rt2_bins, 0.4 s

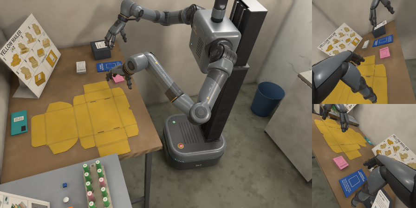R 553 -211 959, 2 3 -100, 81 58 3, 96, tips 17 -13 122, 29 106 123, 6 107 125, -18 107 121. L 556 120 939, 6 -6 -100, -70 71 -9, 96, tips 17 13 122, 29 -106 123, 6 -107 125, -18 -107 121. Base. Camera 570 1054 1743, -15 -67 -72, -98 17 5

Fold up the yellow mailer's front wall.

0 130 149 115 131 121 154 0 128 128 128 128 128 128 128 128 128 128 128 128 128 128 128 128 128 128 0 128 128 128 128 128 128 128 128 128 128 128 128 128 128 128
